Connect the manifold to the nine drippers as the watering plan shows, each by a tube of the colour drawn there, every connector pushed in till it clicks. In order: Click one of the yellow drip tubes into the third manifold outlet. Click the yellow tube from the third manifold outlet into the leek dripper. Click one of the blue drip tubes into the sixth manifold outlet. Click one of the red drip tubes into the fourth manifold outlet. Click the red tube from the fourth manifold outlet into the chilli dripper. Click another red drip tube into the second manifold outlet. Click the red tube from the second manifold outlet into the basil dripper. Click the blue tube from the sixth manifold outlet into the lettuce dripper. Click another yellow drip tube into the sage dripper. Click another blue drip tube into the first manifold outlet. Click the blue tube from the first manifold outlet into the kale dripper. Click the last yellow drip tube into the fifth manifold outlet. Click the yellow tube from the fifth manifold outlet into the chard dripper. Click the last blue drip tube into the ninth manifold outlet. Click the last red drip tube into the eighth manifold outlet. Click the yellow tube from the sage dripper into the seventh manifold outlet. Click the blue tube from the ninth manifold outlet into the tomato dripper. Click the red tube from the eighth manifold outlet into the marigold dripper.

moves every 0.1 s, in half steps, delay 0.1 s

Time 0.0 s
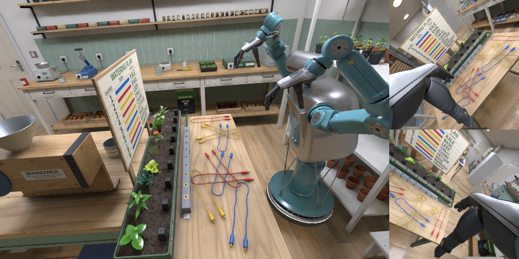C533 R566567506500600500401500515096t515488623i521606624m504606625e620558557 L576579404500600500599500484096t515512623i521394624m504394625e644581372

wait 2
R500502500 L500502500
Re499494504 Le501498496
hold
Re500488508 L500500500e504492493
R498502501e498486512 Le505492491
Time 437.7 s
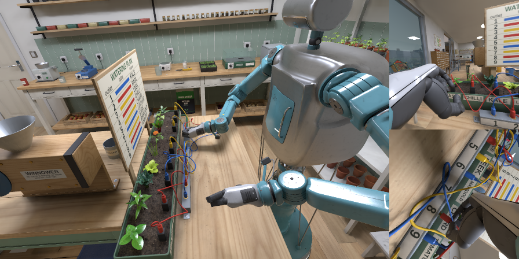C533 R475645473433524570428501431000t517534607i519552609m506543569e558612517 L505621340435565541574541553012t517472606i517434608m506456574e614582296

Rm500500497
Rt503520488i504480485m500500497
R502510502t504521487i505479484m500500497
R502516502t504522486i505479483m500501498
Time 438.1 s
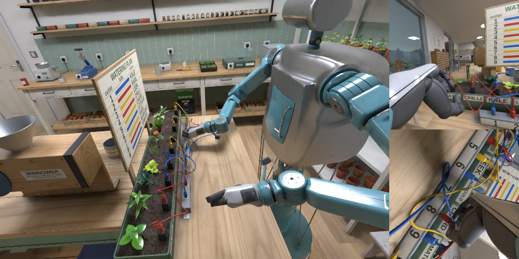C533 R475645473433524570428501431000t517534607i519552609m506544565e558612517 L506621340435565541574541553012t517472606i517434608m506456574e614582296

R504522502
R508528504m500501499
R510532508500500498500i505478482 L500500502
R512536510t506522485
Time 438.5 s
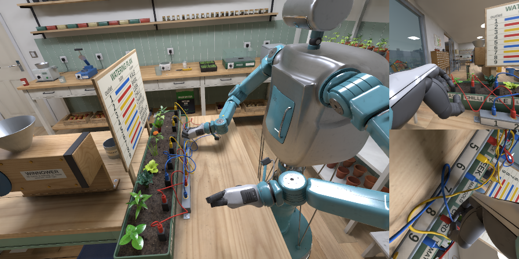C533 R475645472433523570428499431000t515535608i519553609m506545563e558612516 L506621340435564541574541553012t517472606i517434608m506456574e614582296

hold
Rt505523484
R506528508
R506526508
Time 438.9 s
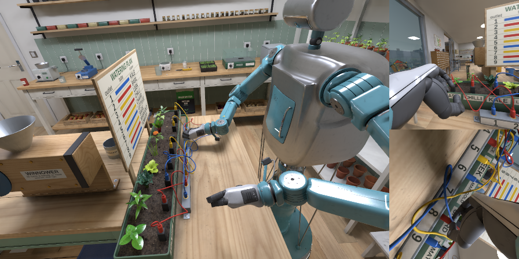C533 R475646472432523570428499431000t515535608i519553609m506545563e559612516 L506621340435564541574541553012t517472606i517434608m506456574e614582296

R504520506
R502514506
R498506504
R496500504
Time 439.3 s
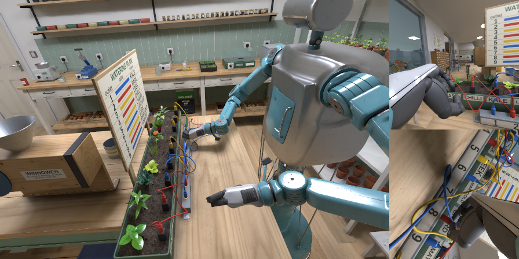C533 R475646472433524570428500431000t516535608i519552609m506545563e559612516 L506621340435565541574541553012t517472606i517434608m506456574e614582296

R496498504
hold
hold
Rt504523484i505479483
Rt503517489i503486489m500500503
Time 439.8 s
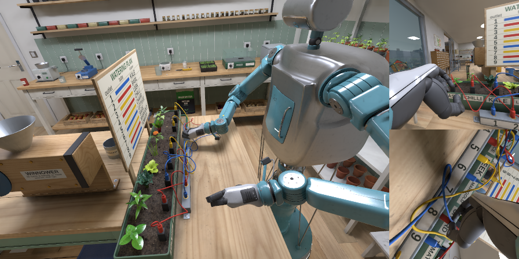C533 R475646473433524570428500431000t516534608i519551608m506545563e559612516 L506621340435565541574541553012t517472606i517434608m506456574e614582296

Rt502506495i500500497m500499506
Rt501497499i498511500m500498508
Rt501494501i498515503m500499508
Rt501493501i498515503
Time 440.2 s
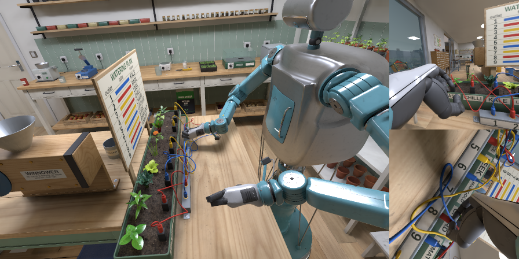C533 R475646473433524570428501431001t517534607i519557606m506543570e559612516 L506621340435565541574541553012t517472606i517434608m506456574e614582296

Rt500497499i499505501
Rm500501502
Rt500498499i500501500
hold
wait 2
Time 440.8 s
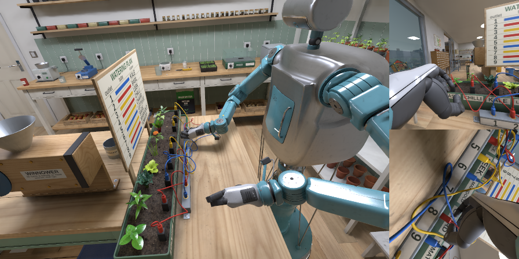C533 R475646473433524570428500431012t518528606i517567608m506544575e558612516 L505621340435565541574541553012t517472606i517434608m506456574e614582296

Rt500499500i500501499
R504498496
R508494490i500501500
R515488485
R521482479
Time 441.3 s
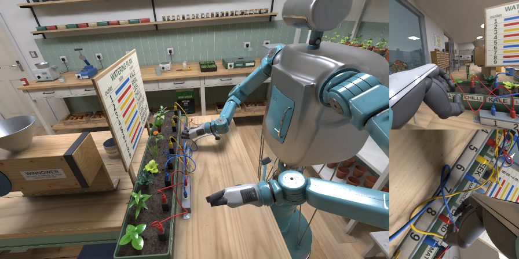C533 R476645472433524570428501431014t518527606i517568608m506544575e559612516 L506621340435565541574541553012t517472606i517434608m506456574e614582296

R525472473
R527464471e494500492
R527454473t499503499i500497499m500500499e490496494
R523452477t500501500i500498500
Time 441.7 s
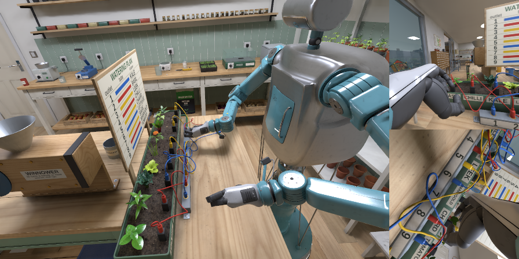C533 R481639466433524570428501431014t518527606i517568608m506544575e558613515 L506621340435565541574541553012t517472606i517434608m506456574e614582296

R512468486t500505499i500496499m500500499
Rt500499500i500500501m500499500
Ri500501500m500500501
Rt500498501
R500498500
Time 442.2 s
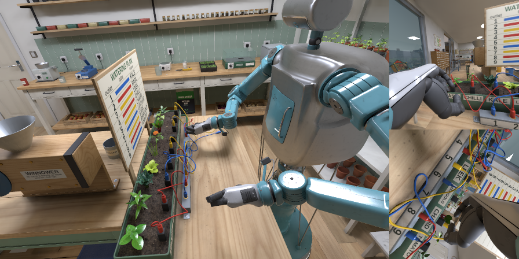C533 R484633464433524570428501431011t517528606i518566608m507544574e557612514 L505621340435565541574541553012t517472606i517434608m506456574e614582296

R504482502
R510464510500496498500
R519460525504476488500
R529464537507456478500
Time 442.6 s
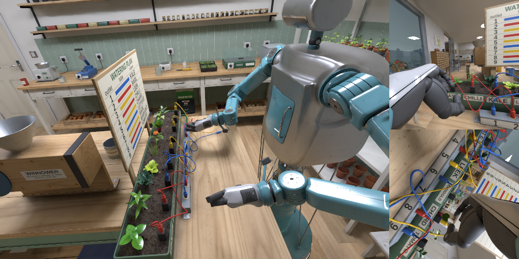C533 R485628465431525568430502428012t518528607i517566607m507544575e557611516 L505621340435565541574541553012t517472606i517434608m506456574e614582296

R536474547511444472500
R540484551513438468500
R542492552517434465500
R540498549519436465500
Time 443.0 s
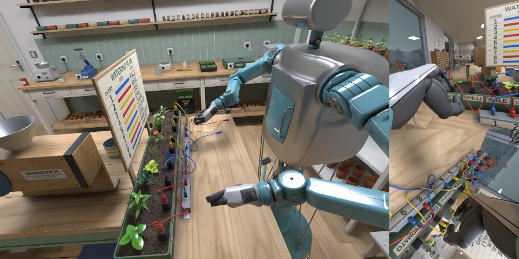C533 R492624474415537538468521408012t518528607i517566607m507544575e564594541 L505621340435565541574541553012t517472606i517434608m506456574e614582296

R534502545517444469500
R529504541517452473500e529410539
R525504539519456473500
R523506539521458473500
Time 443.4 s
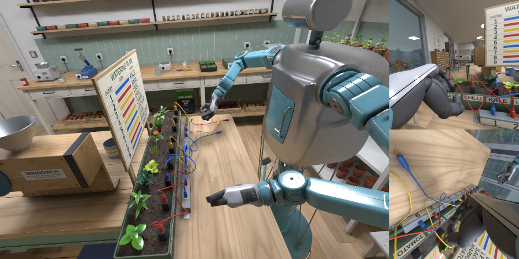C533 R500625482416553510512536408012t518528607i517566607m507544575e572572556 L506621340435565541574541553012t517472606i517434608m506456574e614582296

R523508535523458473500
R525512539527456471500
R530516543531452465500
R534518545537452461500
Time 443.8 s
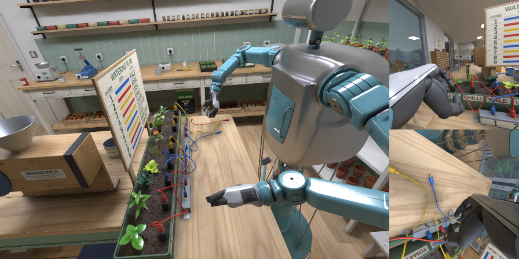C533 R506627489427569496547546425012t518528607i517566607m507544575e574563558 L506621340435565541574541553012t517472606i517434608m506456574e614582296

R536522547542454457500
R536530549544462454500
R538538549546470450500
R540548551546478448500
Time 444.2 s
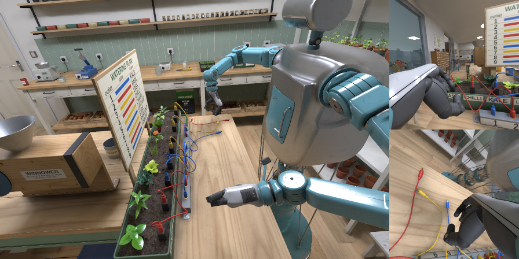C533 R515634499454589500581542458012t518528607i517566607m507544575e566563554 L506621340435565541574541553012t517472606i517434608m506456574e614582296

R538558551544488444500e434518454
R534566549538500443500e436528448
R527572541530508449500e444538446
R521570531520512459500e456538450
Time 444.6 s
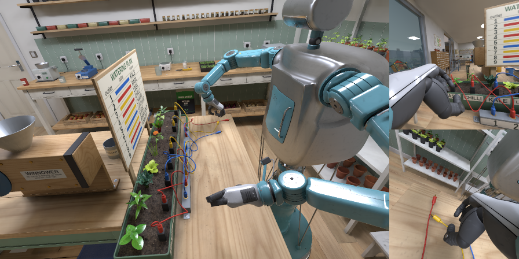C533 R524646511492597524595515472012t518528607i517566607m507544575e553567545 L506621340435565541574541553012t517472606i517434608m506456574e614582296

R511556518511510472500
R504536508505506486500
R502518502
hold
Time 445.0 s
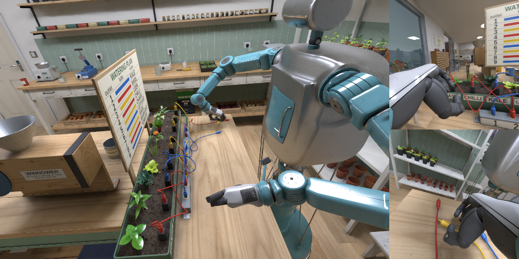C533 R527657514511595530594499467012t518528607i517566607m507544575e546574537 L505621340435565541574541553012t517472606i517434608m506456574e614582296

hold
hold
R500504504t500502500i500499500
R502512506t500505498i500496498m500500498
R502524506502498500500t500502499i500499499m500500499
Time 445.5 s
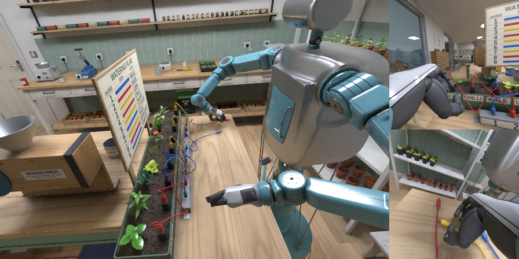C533 R527657515511595530594500467012t518528607i517566607m507544575e546575537 L506621340435565541574541553012t517472606i517434608m506456574e614582296

R502532502502496500500t500499500i500500501m499500500
R500530500m500500501
R500522500
R500512500
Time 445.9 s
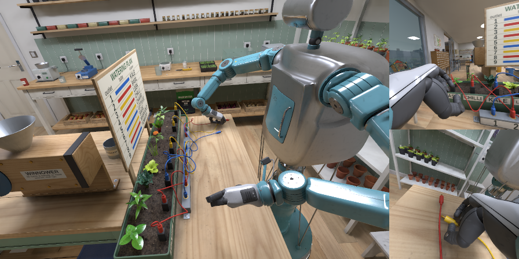C533 R527663515510594531595500469010t518530606i518565608m506544574e545578535 L505621340435565541574541553012t517472606i517434608m506456574e614582296

Rt500502500i500497500
R500500502t500505500i500495500
hold
Ri501495500
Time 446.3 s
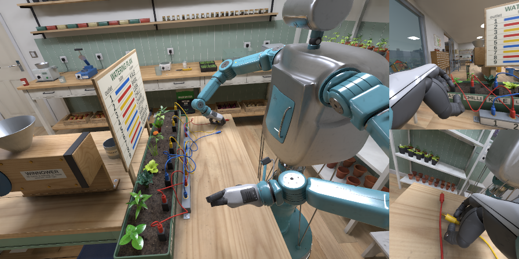C533 R528664515510594531595500469007t518531606i518563608m507544574e545579534 L506621340435565541574541553012t517472606i517434608m506456574e614582296

Ri501495500
Rt500497500i500499500
Rt501505497i501494496m500500498
Rt501513493i502488492m500500497
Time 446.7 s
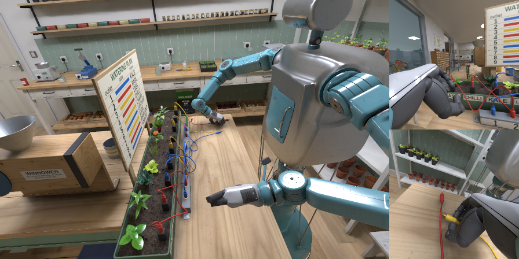C533 R528664516510594531595500469004t518532606i518559608m507544574e545579534 L506621340435565541574541553012t517472606i517434608m506456574e614582296

Rt502518490i503484490m500500497
R500498500t503519489i504483489m500500497
R498480500t503521487i504481487m500500497
R496458498498502504500t503519489i504481489m500500497
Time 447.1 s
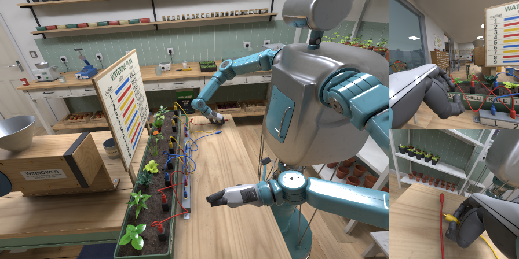C533 R528664516510594531595500469001t518535605i519557606m507544571e545579534 L506621340435565541574541553012t517472606i517434608m506456574e614582296

R492436492492510514500t501515492i503485492m500500497
R487420484483516521500t501511494i502488494m500500497e534446551
R475412471477522529500t501510494i502489494m500500497
R465412459471526535500t502513493i503487493m500500497
